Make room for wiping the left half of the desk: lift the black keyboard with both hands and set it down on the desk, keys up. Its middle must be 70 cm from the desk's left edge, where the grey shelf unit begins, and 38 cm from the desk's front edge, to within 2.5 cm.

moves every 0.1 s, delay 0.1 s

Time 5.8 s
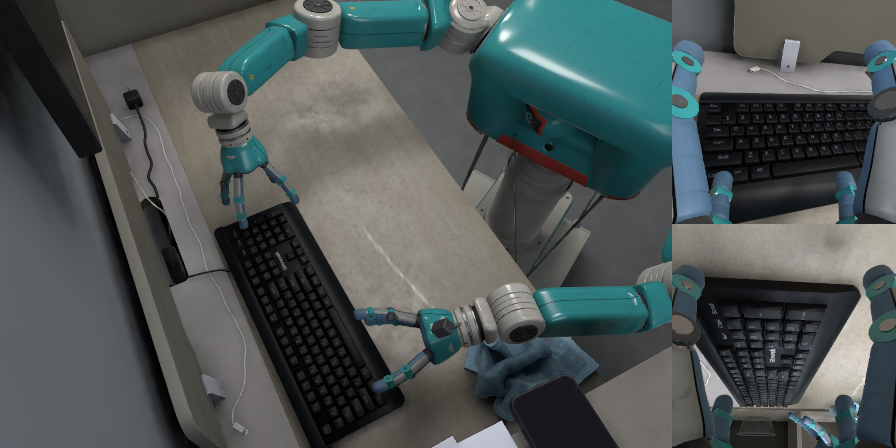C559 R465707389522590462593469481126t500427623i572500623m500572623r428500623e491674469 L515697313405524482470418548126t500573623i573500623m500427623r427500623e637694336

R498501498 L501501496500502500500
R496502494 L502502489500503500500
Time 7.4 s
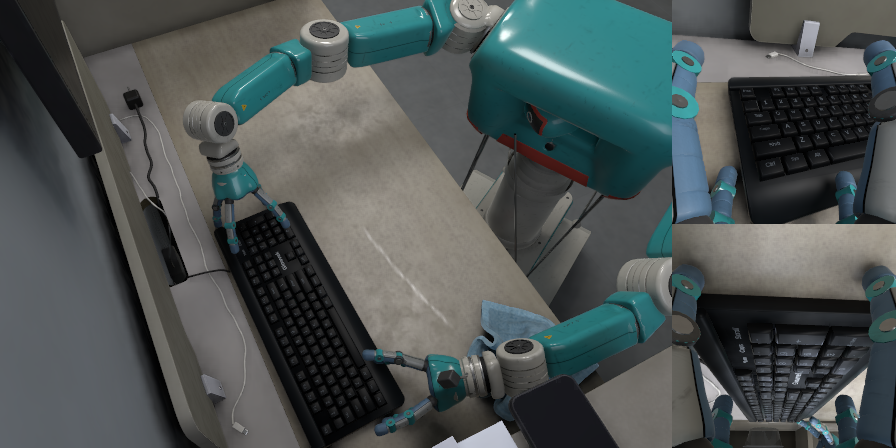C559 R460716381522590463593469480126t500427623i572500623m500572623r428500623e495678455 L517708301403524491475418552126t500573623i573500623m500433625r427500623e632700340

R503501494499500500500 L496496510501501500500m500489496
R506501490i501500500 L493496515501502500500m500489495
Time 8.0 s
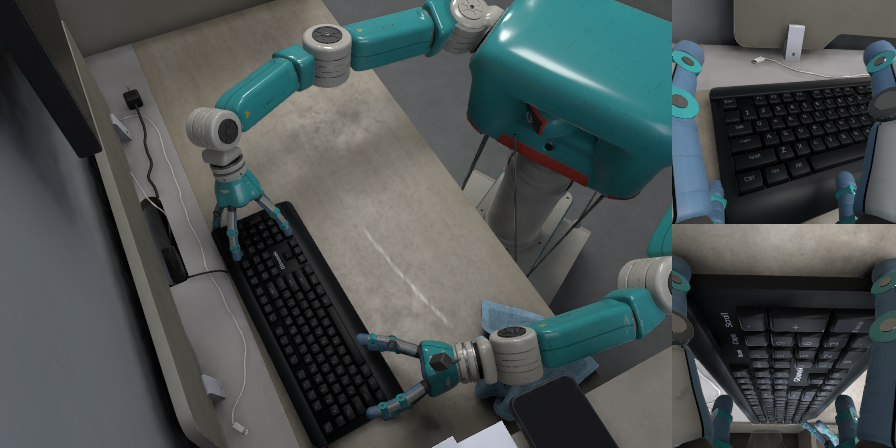C559 R461717378521591464593470479126t500420620i578500621m500572623r428500623e497677452 L514705306403524492476420554126t500573623i573500623m500416617r427500623e632698340

R507492492t500511505i492500503 L495498512m500508505
R507485492t500513506i491500504 L496492510m500513507
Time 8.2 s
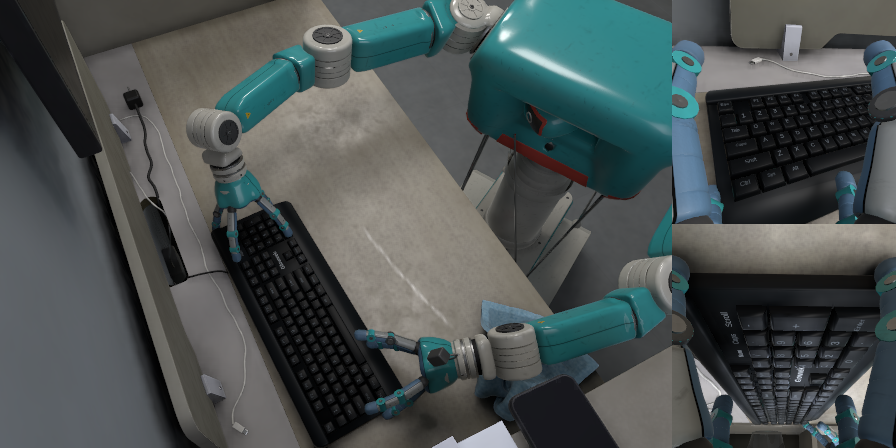C559 R461716377521591464593470479126t500420620i578500620m500572623r428500623e497677451 L514704307403525492475420555126t500573623i573500623m500413615r427500623e632698340

R507479493t500514506i490500504 L497485510m500517509
R507474494t500515506i489500505 L497476509m500523511
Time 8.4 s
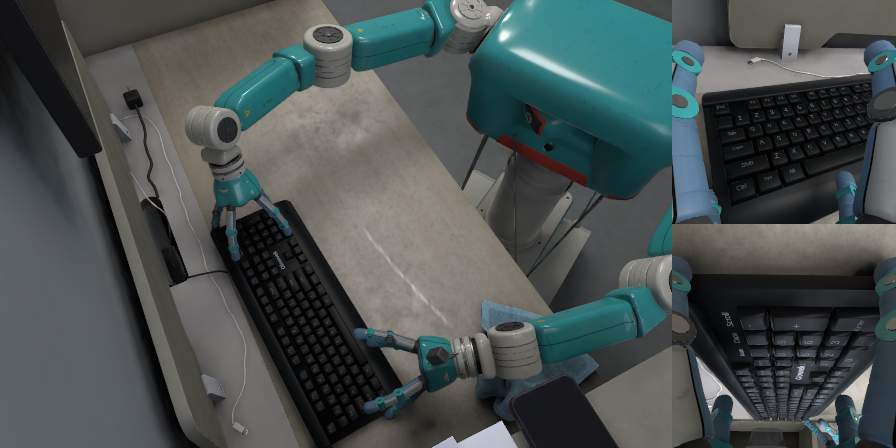C559 R461713377521591463593470479126t500422621i578500621m500572623r428500623e497675450 L514703307404526493475420554126t500573623i573500623m500409612r427500623e632696339

R507470496t500515505i488500504 L496469510m500529514
R507471496t500516506i487500505 L496470510m500533515
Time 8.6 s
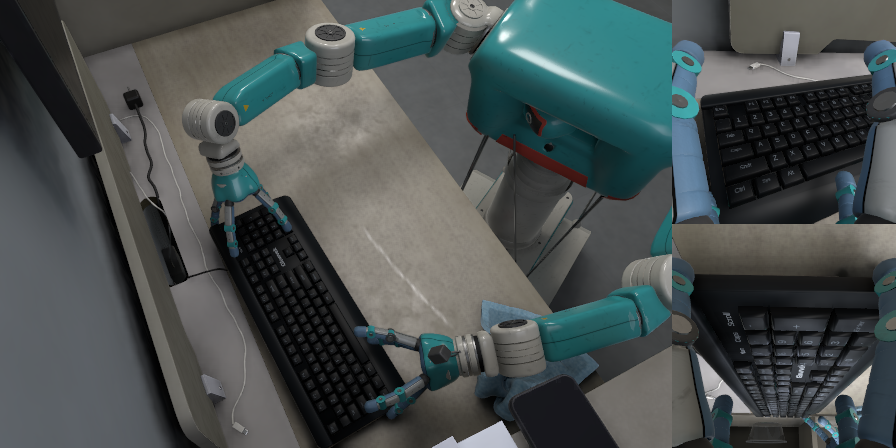C559 R461708377521591463593470479126t500422621i577500621m500572623r428500623e499672449 L514697307404526493475420554126t500573623i573500623m500409613r427500623e632693339

R507475495t500517506i486500505 L496475510m500536515
R507482494t500518505i486500505 L496480510m500540515
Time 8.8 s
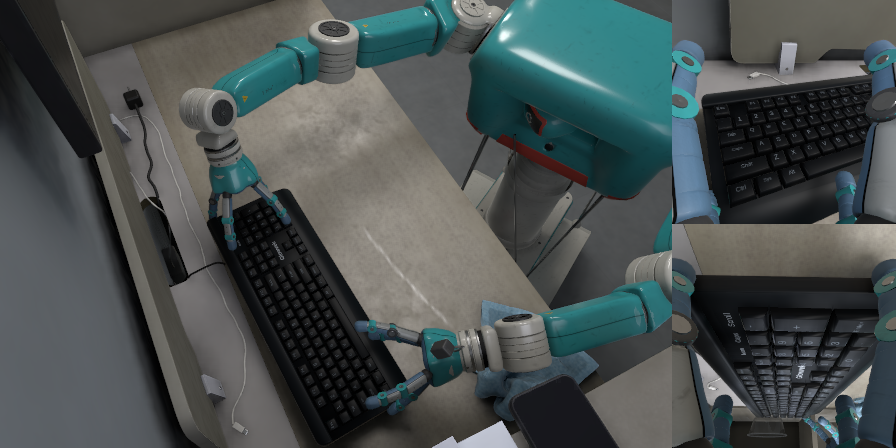C559 R461702377521591463593470479126t500423621i577500621m500572623r428500623e500670447 L514692307404526493474420554126t500573623i573500623m500412614r427500623e632690339

R507487494i485500506 L496485511m500542515
R507491494t500519506i484500506 Lm500544514
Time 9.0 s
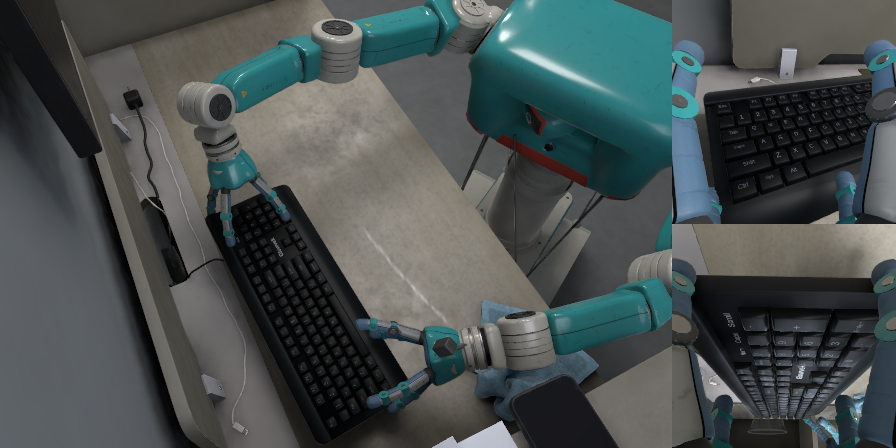C559 R461701377521591464593470478126t500423621i577500621m500572623r428500623e501668446 L514691306404526492474420554126t500573623i573500623m500414616r427500623e632689338

Rt500520506 Lm500546513
Rt500521506i483500506 Lm500547512
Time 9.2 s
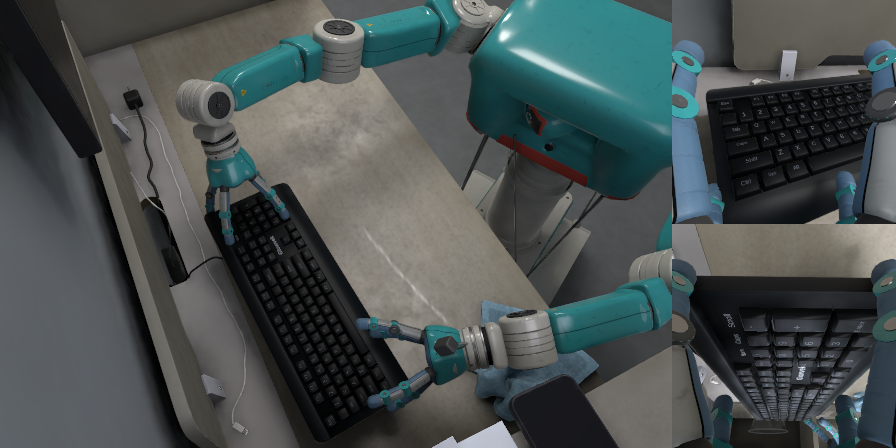C559 R461701377521591464593470478126t500423621i577500621m500572623r428500623e502668445 L515691306404526492474420554126t500573623i573500623m500417618r427500623e632689338

Rt500522506i482500506 Lm500548511
Ri481500506 Lm500549510
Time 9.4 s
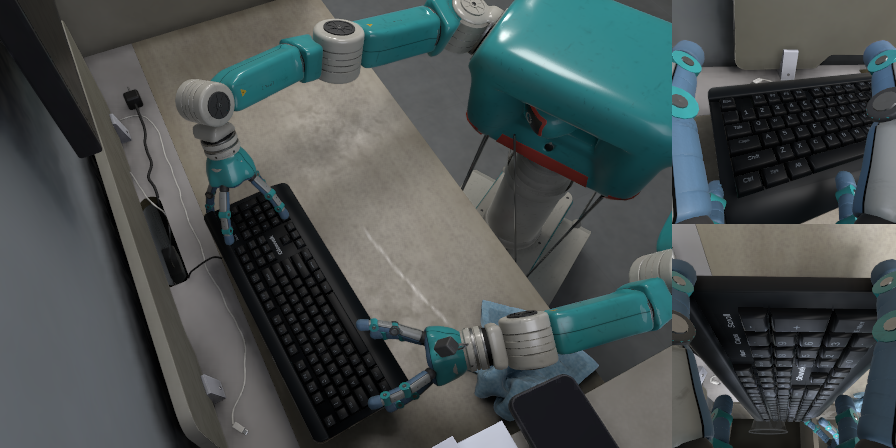C559 R461701377521591464593470478126t500423621i576500621m500572623r428500623e502668445 L515691306404526492473420554126t500573623i573500623m500420620r427500623e632689338

Rt500523507i480500506 Lm500550509
Rt500524507
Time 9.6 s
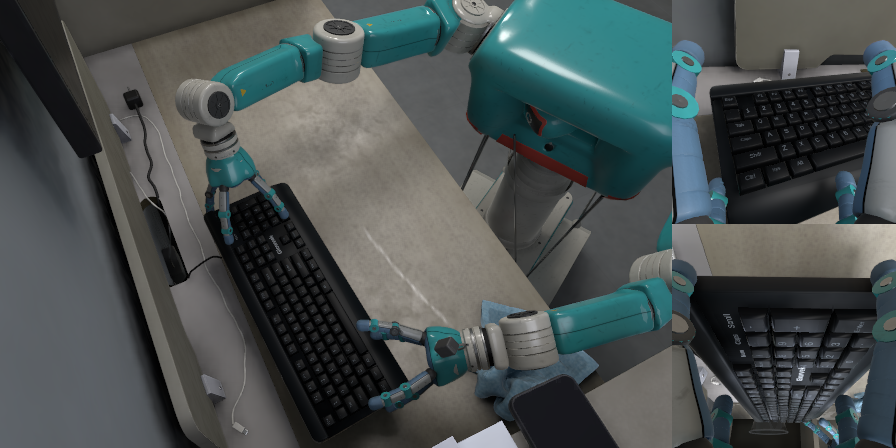C559 R461701378520591464593470478126t500423621i576500622m500572623r428500623e502668445 L515691306404526491473420554126t500573623i573500623m500422620r427500623e632689338

Rt500525507i479500506 Lm500549508
Rt500526507 Lm500548507
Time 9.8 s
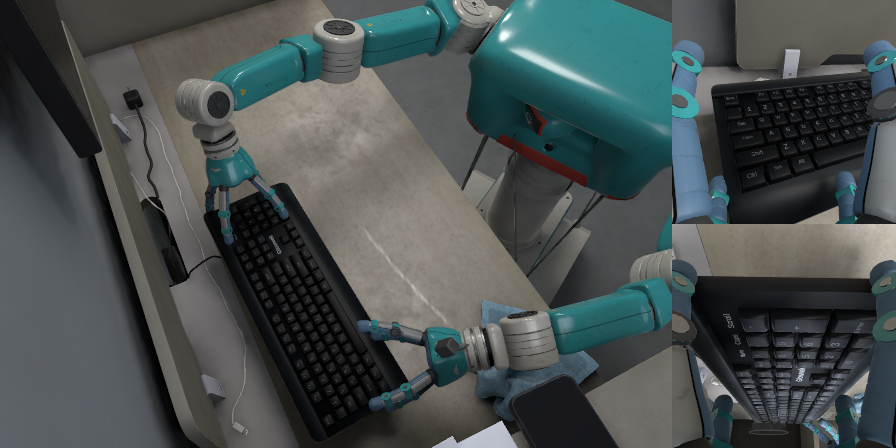C559 R461701378520591464593470478126t500424622i576500622m500572623r428500623e502668445 L515691305404527491473420554126t500573623i573500623m500423621r427500623e632689338

R509495493i478500507 L492493517
R508495496t500527507 L491494521504504504500
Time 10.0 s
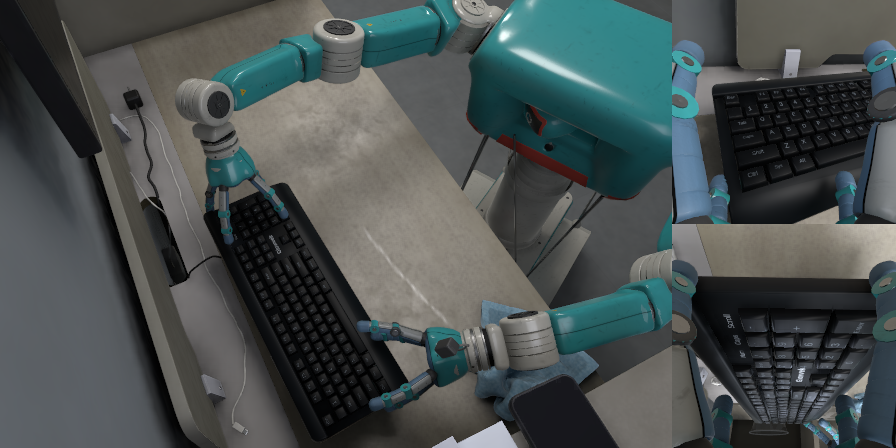C559 R460701378520591464593471478126t500424622i575500622m500572623r428500623e501668445 L515691306404527491473420554126t500573623i573500623m500424622r427500623e632689338

R505496502t500527507i477500507 L489494528504505505500
R502496509498497499500t500528507 L487495536504506505500
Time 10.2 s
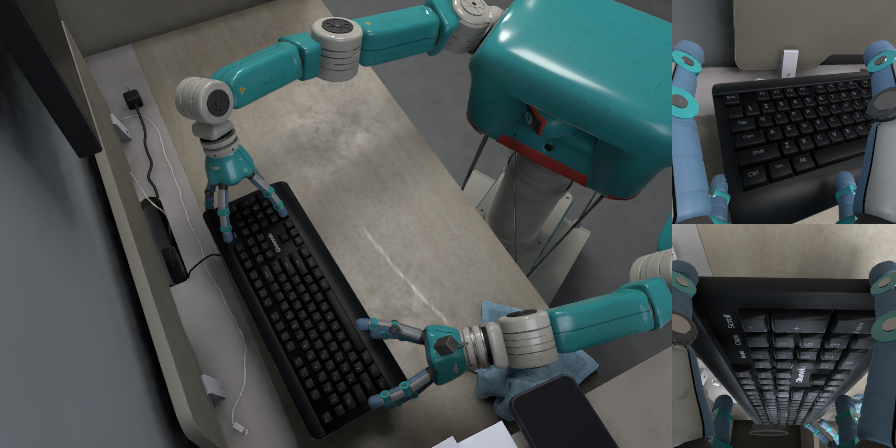C559 R460701380520591464593471478126t500424622i575500622m500572623r428500623e500668448 L514691307404526492474420555126t500573623i573500623m500424622r427500623e632689338

R498496518499497500500t500529507i476500507 L484494545503508506500
R495495526 L481494552503509506500
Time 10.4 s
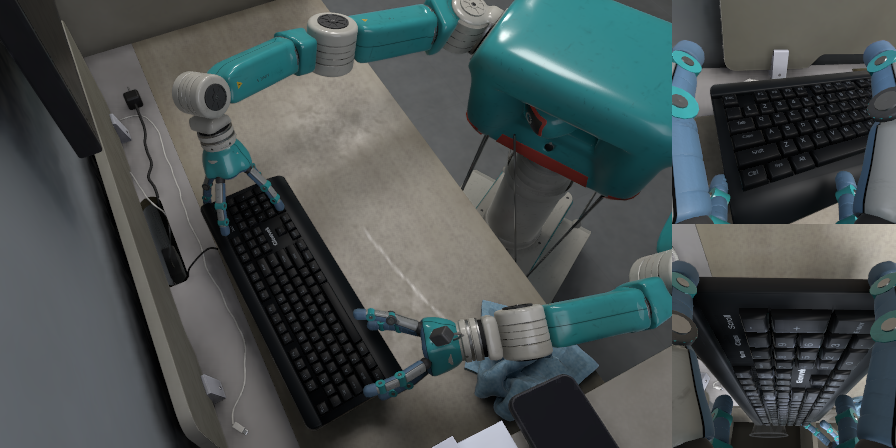C559 R456701387519592466593472477126t500425622i574500623m500572623r428500623e497669453 L512691315403524496478420556126t500573623i573500623m500424622r427500623e632690338

R493495531498498500500t500529506i476500506 L479495558503509507500
R492496533499498499500t500529506 L478494561503509507500
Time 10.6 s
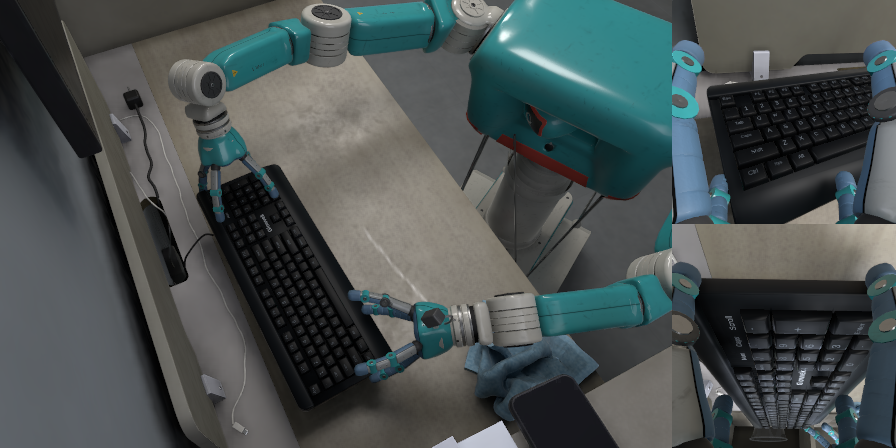C559 R454701393518592466593473476126t500426623i574500623m500572623r428500623e494669461 L509691321403522499481420557126t500573623i573500623m500424622r427500623e631690339

R492496534499497499500i476500506 L479495562504509507500
R491496534499497500500t500529506 L479494562504509507500
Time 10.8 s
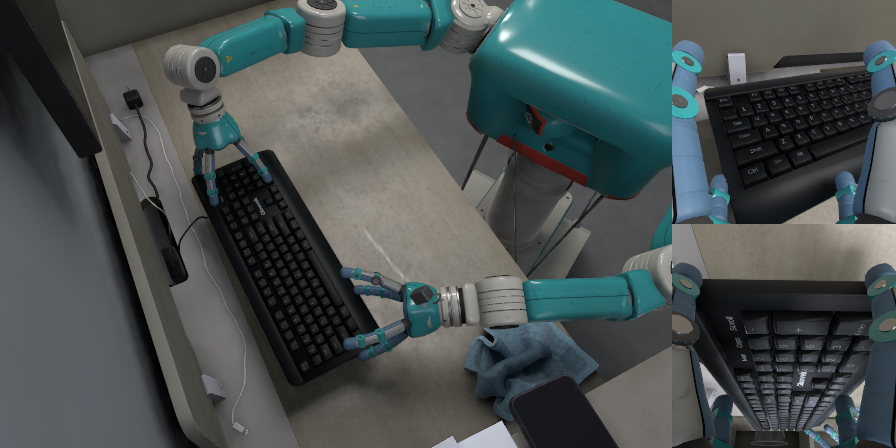C559 R450701402518593468593473476126t500426623i573500623m500572623r428500623e492669467 L506691330402520502485420558126t500573623i573500623m500424622r427500623e630691341

R490496534 L480494564504510507500
R490497533499497500500i477500505 L480493563503510507500
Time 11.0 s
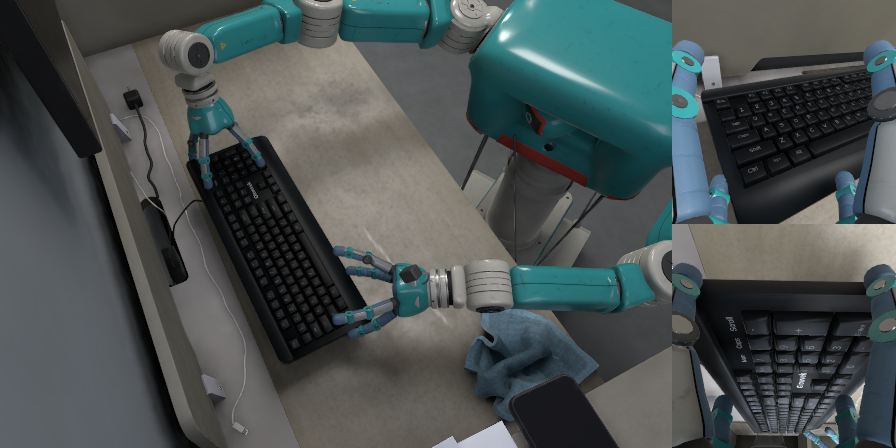C559 R445701414517593469594475475126t500426623i573500623m500572623r428500623e491669473 L502691341402518507490420559126t500573623i573500623m500424622r427500623e627691343

R490497533t500530505 L480495563503510507500
R490497533499497500500 L481495563504510508500
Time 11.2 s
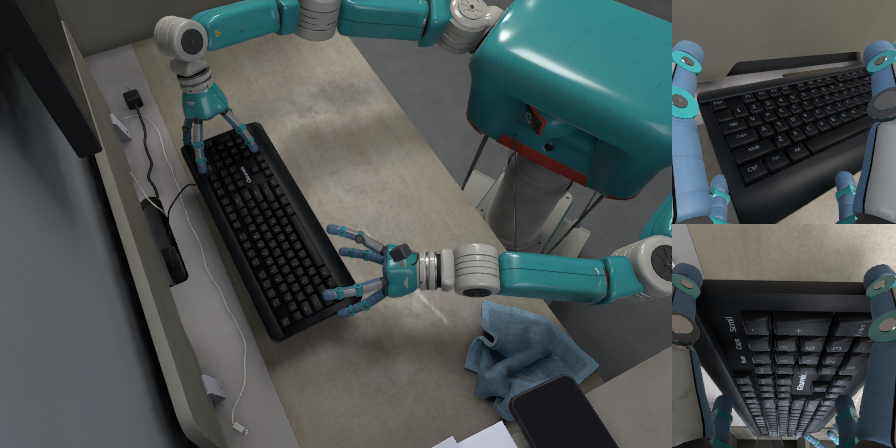C559 R442702423517594470594476475126t500427623i572500623m500572623r428500623e491669478 L498691350402515511494420560126t500573623i573500623m500424621r427500623e624692345

R490496534 L482494564504509508500
R490496533499496500500 L482494564504509507500
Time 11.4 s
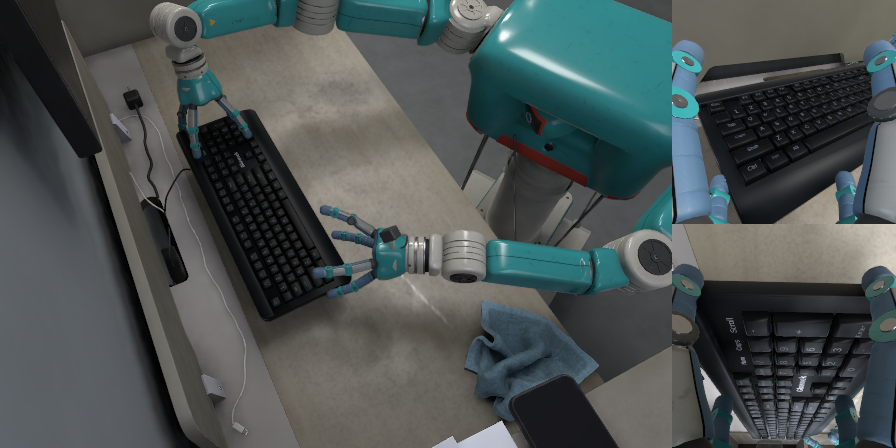C559 R439702430516594471594476474126t500428623i571500624m500572623r428500623e490669482 L496691357402513514498420560126t500573623i573500623m500424622r427500623e621692349

R490498533i480500505 L482494565504509506500
R490500531 L483497564
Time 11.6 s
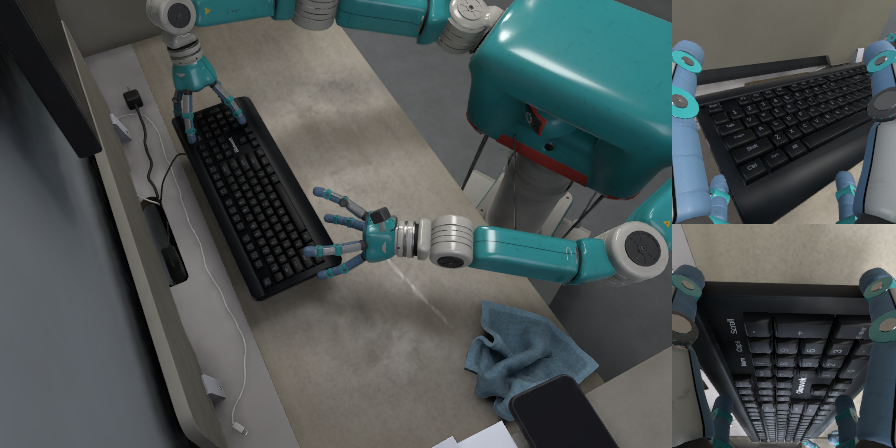C559 R434702441515595472594477474126t500427623i570500624m500572623r428500623e490669484 L491692368402512517501421561126t500573623i573500623m500424621r427500623e617692353

R491504528t500529505i482500505 L484501561505506505500
R493509523 L487506555
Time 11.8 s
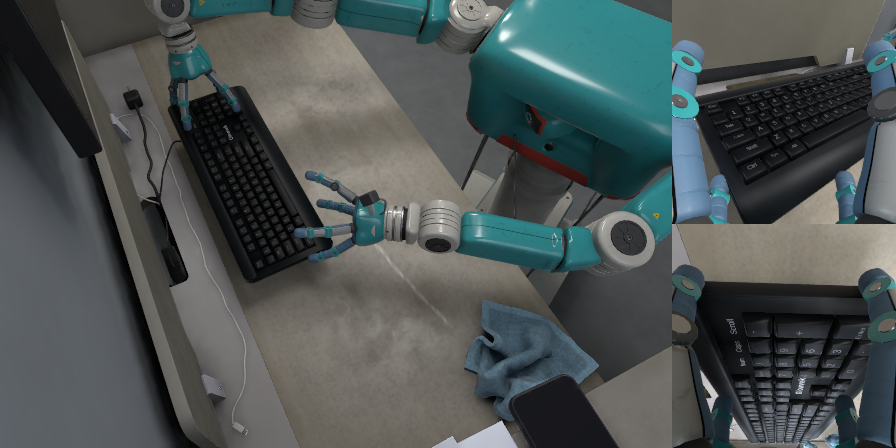C559 R432703448515595472594477474126t500427623i570500624m500572623r428500623e490669485 L489693374402512517501421561126t500573623i573500623m500424621r427500623e613693358

R496515515i483500504 L491512546
R499519507i484500504 L495517538
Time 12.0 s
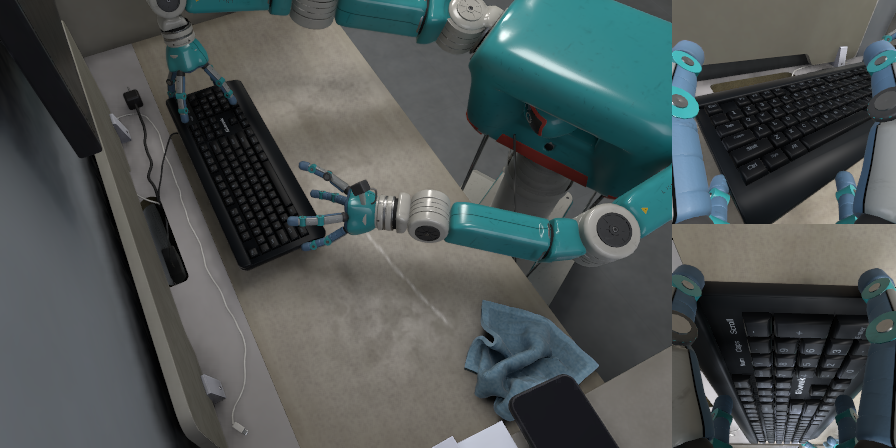C559 R429708454515595472594477474126t500427623i569500624m500572623r428500623e490671486 L486698380402512518501420560126t500573623i573500623m500424622r427500623e611696363

R501520500 L499517529
R504518494i485500504 L502515523
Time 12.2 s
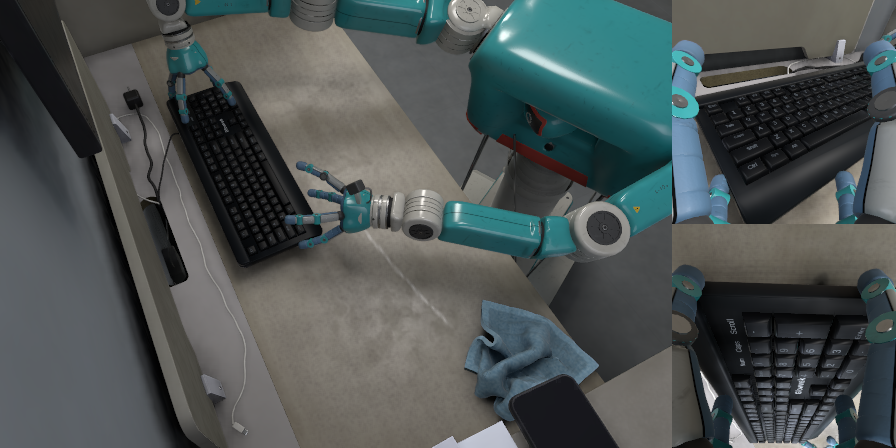C559 R428713456515595472594477475126t500428623i569500625m500572623r428500623e490673487 L485703381402511518502420560126t500573623i573500623m500424622r427500623e610698365

R505514492i486500504 L503510520
R506508491t500528505i487500503 L503504519
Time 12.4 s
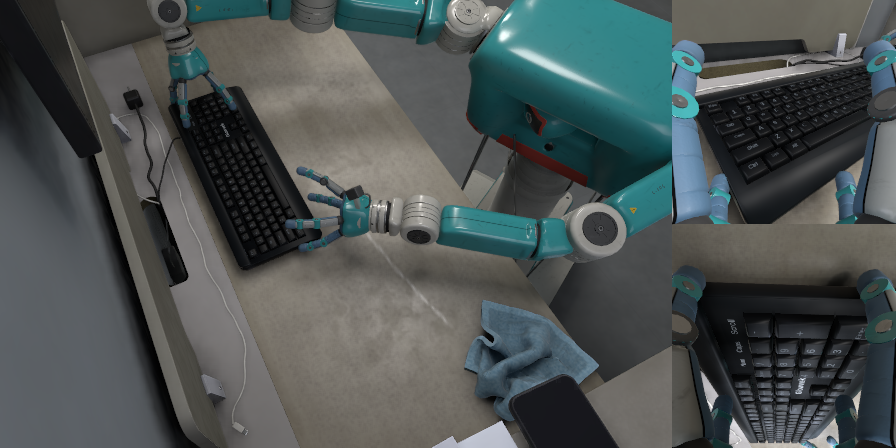C559 R428716456515595472594477475126t500428623i568500625m500572623r428500623e490675489 L485706382402511518502420560126t500573623i573500623m500425622r427500623e610700365

R505503491498497499500i489500503 L503499518
R504500492t500527506 L503497517
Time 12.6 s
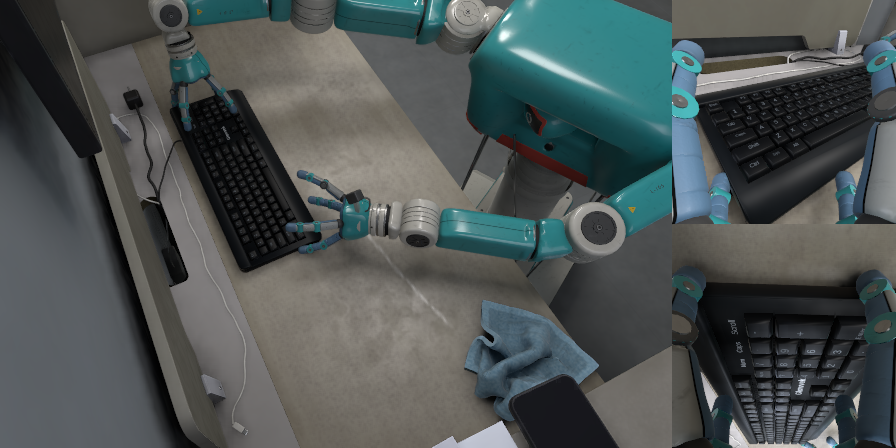C559 R428717456515595472594477474126t500428623i568500625m500572623r428500623e489675489 L485707381402511518502420560126t500573623i573500623m500427623r427500623e610699365

R503499495498496499500t500526506i491500503 L503497516503504503500e501502500
R503498498499496500500t500525505i492500502 L504497515
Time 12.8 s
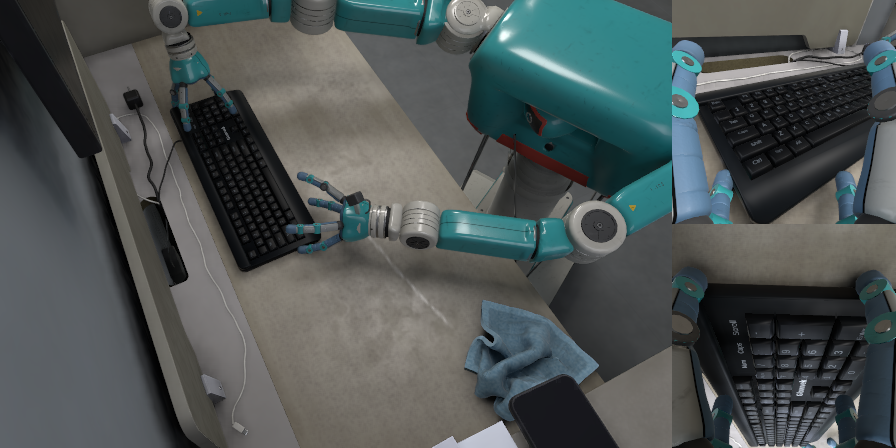C559 R427717457515595473594478474126t500430624i567500626m500572623r428500623e489675488 L485708381402511518502420560126t500573623i573500623m500431624r427500623e610699365

R502499500t500523505 L504497513m500539504
R501499501500497500500t500521504i497500500 L504497511503504502500m500535504
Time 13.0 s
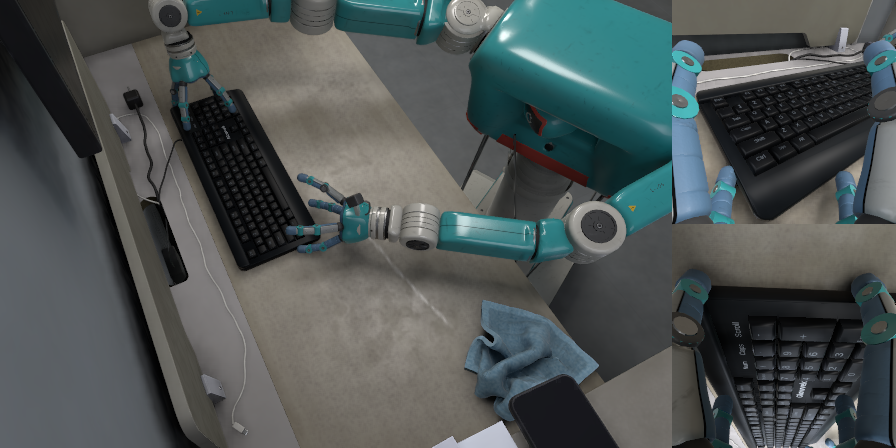C559 R427717458514595473594479474126t500432625i564500626m500572623r428500623e489675489 L485708381402511519503420560123t500573623i573500623m500437626r427500623e610699365

R500499502501497500500t500519504i500500499 L504498509m500530503
R499500504501497500500t500516503i503500499 L504498507502503501500m500524502
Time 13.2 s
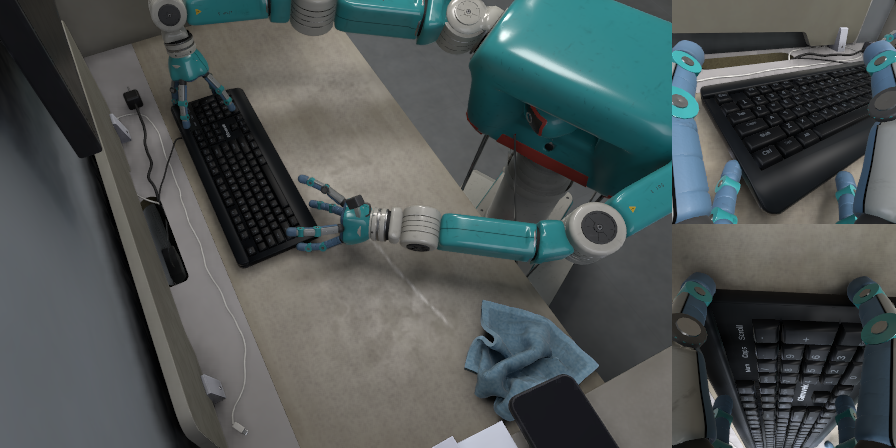C559 R426718459514596475595480474124t500435626i562500626m500572623r428500623e489675487 L486709380403511520503419559116t500573623i573500623m500443628r427500623e610701365

R500500504500497500500t500512502i508500498 L503498505m500519501
R500500504500498500500t500508501i509500498 L503497504m500512501
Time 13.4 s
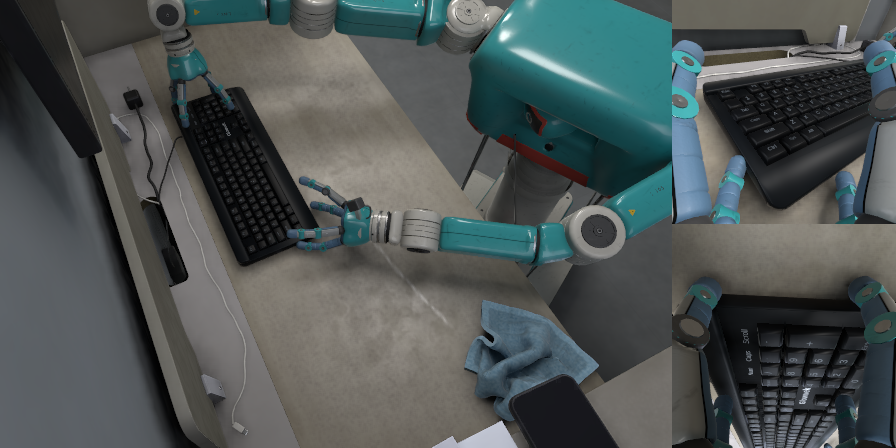C559 R426718460513596476595481475120t500439627i565500625m500572623r428500623e489675485 L486709380403511520503419559111t500573623i573500623m500448629r427500623e611702365

R501500503t500504501i507500498 L502498505501502501500m500506501
R502500501t500500499 Lm500501500
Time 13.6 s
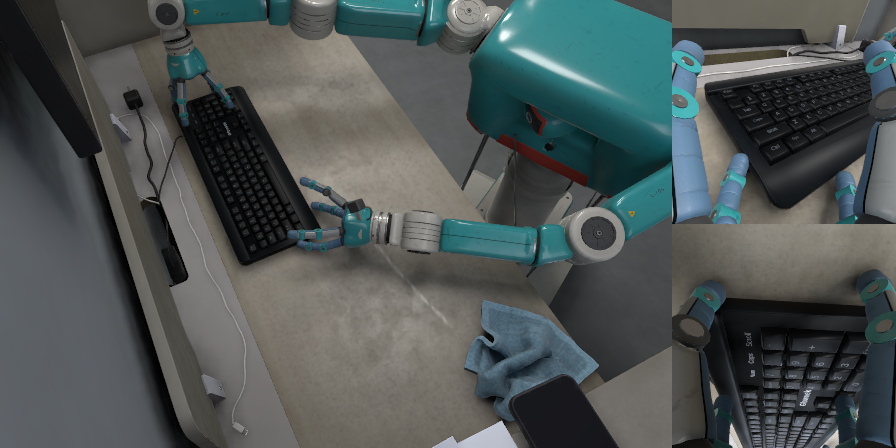C559 R425718461513596476595481476119t500441627i571500624m500572623r428500623e489675485 L486710380403511521503419558110t500573623i573500623m500449629r427500623e611703365

Rt500497499 Lm500496499
Rt500494498 Lm500493499
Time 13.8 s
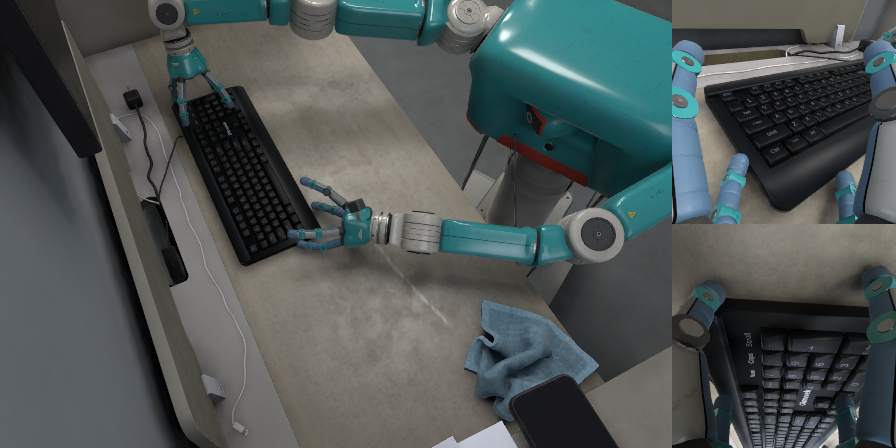C559 R425718461513596476595481476120t500440627i572500624m500572623r428500623e489675485 L486709380403511522504419558113t500573623i573500623m500447628r427500623e611703365

Rt500493498 Lm500490498
R502497502501500500500t500491498 L503496499m500488497
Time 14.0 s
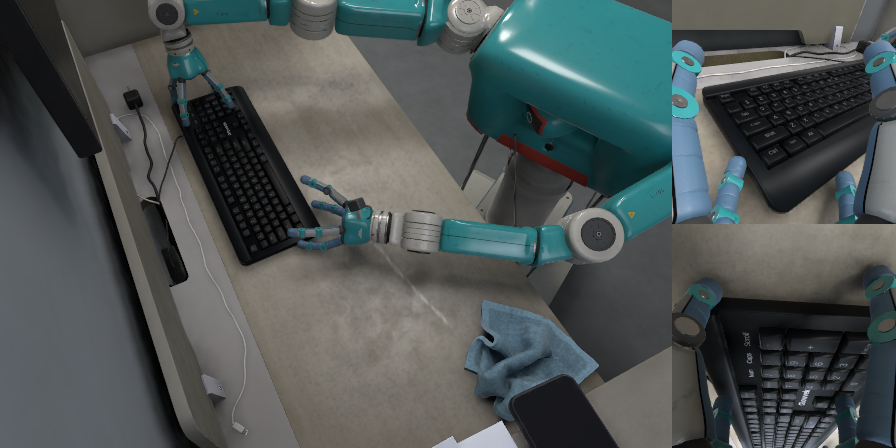C559 R426718461514596476595481476123t500436626i572500623m500572623r428500623e489675485 L486709381403511522504419558117t500573623i573500623m500442628r427500623e611703366

R503492505t500491498 L507493492500499499500m500487496
R505485506501500501500t500494498 L510488487500498498500m500489496
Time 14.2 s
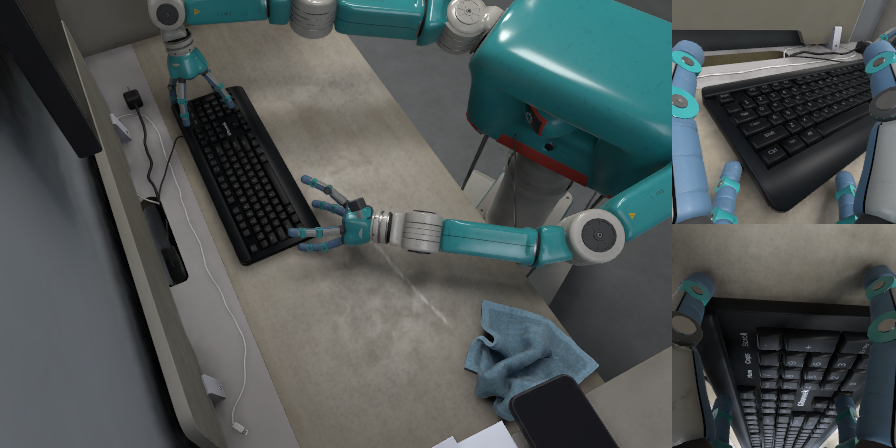C559 R426717462513596477595481476126t500430624i572500623m500572623r428500623e489675488 L487708379403511521503419558124t500573623i573500623m500436626r427500623e612701363

R505479505502500501500 L512485487500498497500m500492497
R505476505503500501500 L511483489500498497500
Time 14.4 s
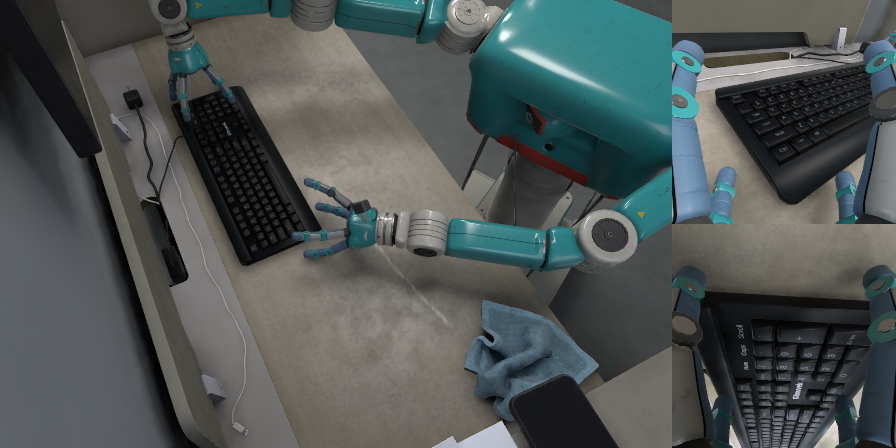C559 R427712463512597479595483476126t500428623i572500623m500572623r428500623e490673490 L490705376403514520500419559126t500573623i573500623m500429624r427500623e614697358

R505475503502500502500 L511481489500498497500
R505474502502500502500 L511477491499497496500
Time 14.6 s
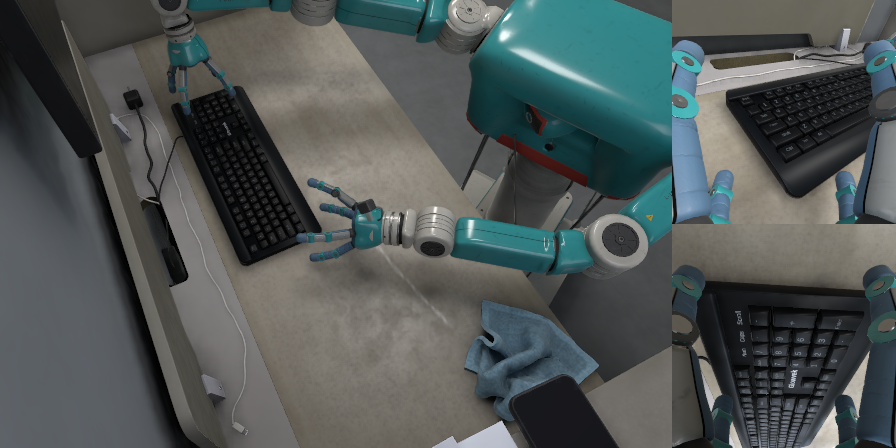C559 R428707464511598481596485475126t500428623i572500623m500572623r428500623e490670492 L492701373403516518497419559126t500573623i573500623m500428623r427500623e616696355

R504476500502500501500 L510475493499496496500m500499500
R502485499 L507480495499497497500
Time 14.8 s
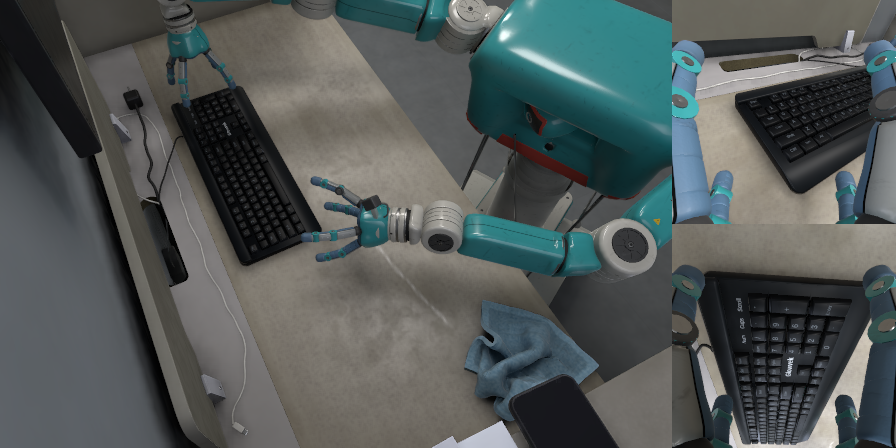C559 R429702463510598482596485475126t500428623i572500623m500572623r428500623e491668492 L494696371403519515493420559126t500573623i573500623m500427623r427500623e617695353

L504486497500498498500
L502492500500499499500
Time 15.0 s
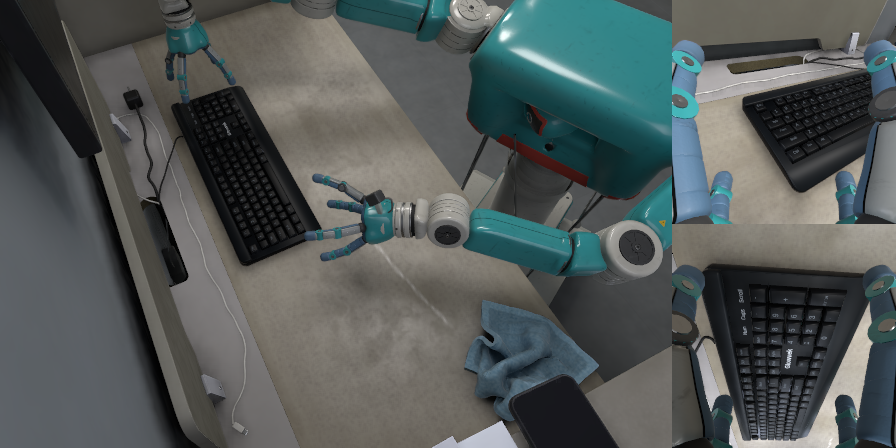C559 R429702463510598482596485475126t500428623i572500623m500572623r428500623e491667491 L495694371403520514492420559126t500573623i573500623m500427623r427500623e618693352

hold
hold
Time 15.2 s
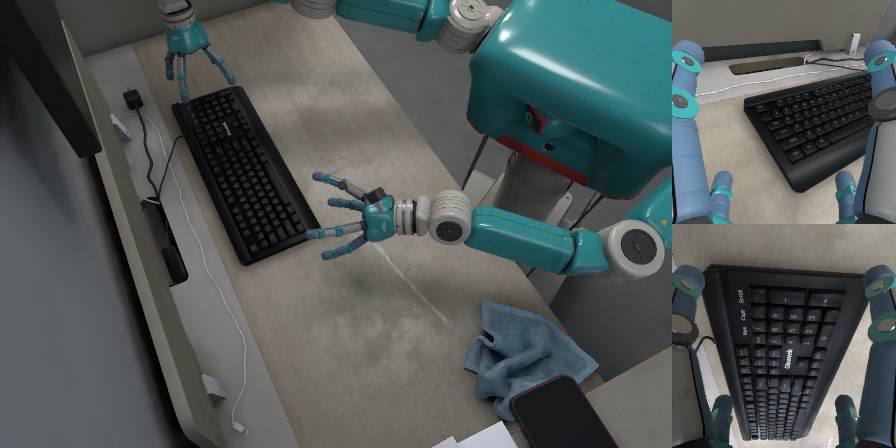C559 R429702463511598482596485475126t500428623i572500623m500572623r428500623e491667491 L495694371403520513491420559126t500573623i573500623m500427623r427500623e618693352

hold
hold
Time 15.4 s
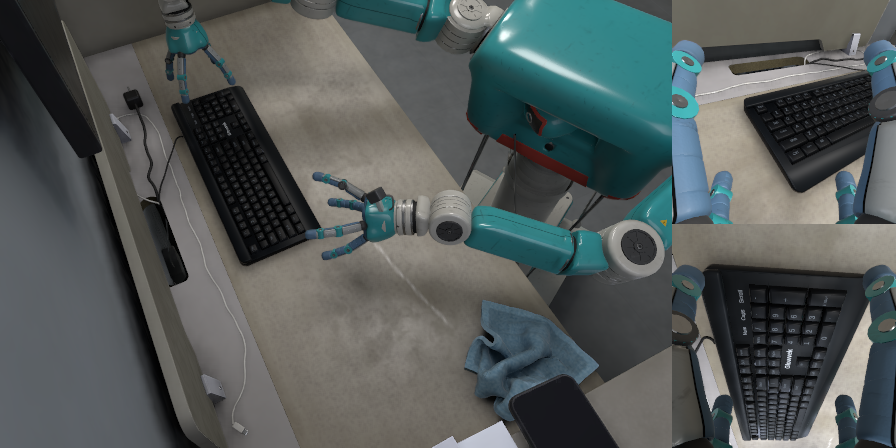C559 R429702463511598482596485475126t500428623i572500623m500572623r428500623e491667491 L495694371403520513491420559126t500573623i573500623m500427623r427500623e618693352

hold
L500499501
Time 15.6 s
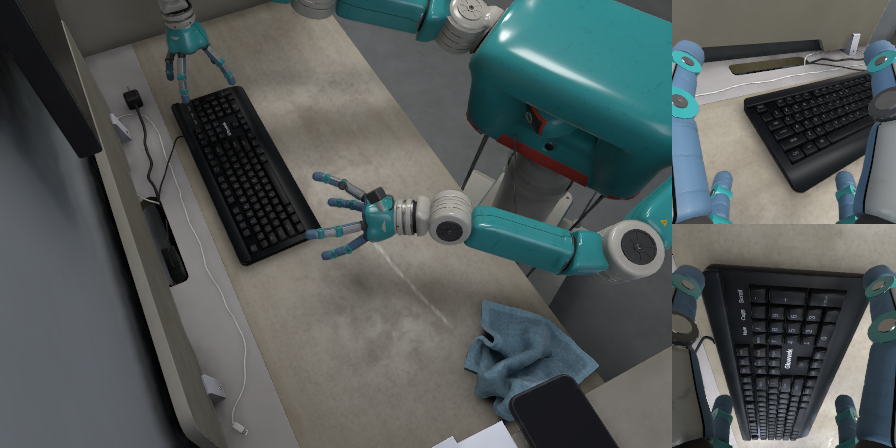C559 R429702463511598482596485475126t500428623i572500623m500572623r428500623e491667491 L495694371403520514491420559126t500573623i573500623m500427623r427500623e618693352

hold
hold
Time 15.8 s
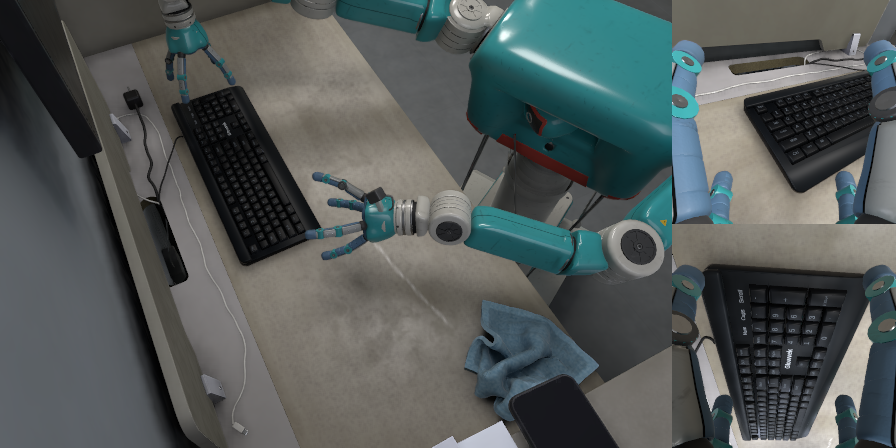C559 R429702463511598482596485475126t500428623i572500623m500572623r428500623e491667491 L495694371403520514491420559126t500573623i573500623m500427623r427500623e618693352

done
